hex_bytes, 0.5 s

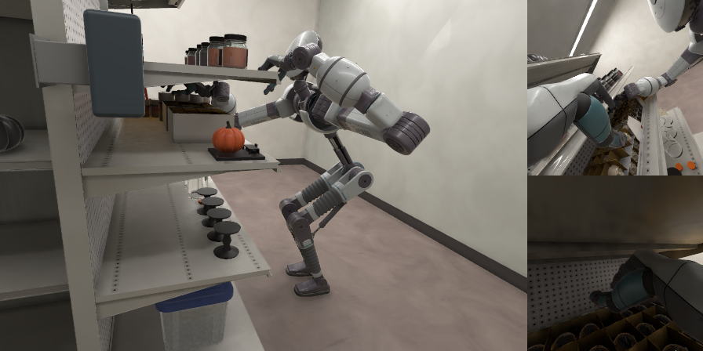R -451 99 1622, -74 47 -48, -67 -63 41, 53, tips 61 31 150, 30 78 153, 6 130 154. L -1 18 1392, -53 77 34, 42 59 -68, 43, tips 21 -14 154, 21 -101 155, 8 -54 93. Camera 1217, 2 29 96, 100 -7 0

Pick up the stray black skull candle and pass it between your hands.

8008008008008008008008008008007FF87780C800800800800800800800800800A45800800800800800800800800800
